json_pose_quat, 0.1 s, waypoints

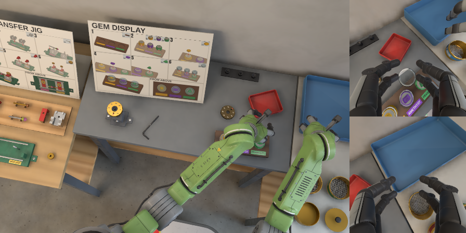R 598 -389 105, 50 -29 -82, -50 -86 0, 50, tips 18 -33 147, 18 33 147, -18 33 147, -18 -33 147. L 583 -187 99, 49 -38 -79, -61 -79 0, 33, tips 18 25 146, 18 -24 146, -18 -27 146, -18 26 146. Base. Camera 176 41 1301, 30 6 -95, 20 -98 0
{"right": {"position": [0.598, -0.389, 0.105], "rotation": [0.077, 0.921, -0.248, 0.290], "gripper": 0.050, "thumb": [0.018, -0.033, 0.147], "index": [0.018, 0.033, 0.147], "middle": [-0.018, 0.033, 0.147], "ring": [-0.018, -0.033, 0.147]}, "left": {"position": [0.583, -0.187, 0.099], "rotation": [0.105, 0.895, -0.307, 0.307], "gripper": 0.033, "thumb": [0.018, 0.025, 0.146], "index": [0.018, -0.024, 0.146], "middle": [-0.018, -0.027, 0.146], "ring": [-0.018, 0.026, 0.146]}, "base": [0.000, 0.000, 0.000]}

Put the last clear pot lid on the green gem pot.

{"right": {"rotation": [0.078, 0.920, -0.245, 0.296], "index": [0.018, 0.033, 0.146]}, "left": {"position": [0.543, -0.213, 0.075], "rotation": [0.111, 0.890, -0.325, 0.302], "gripper": 0.032, "middle": [-0.018, -0.024, 0.146], "ring": [-0.018, 0.023, 0.146]}}
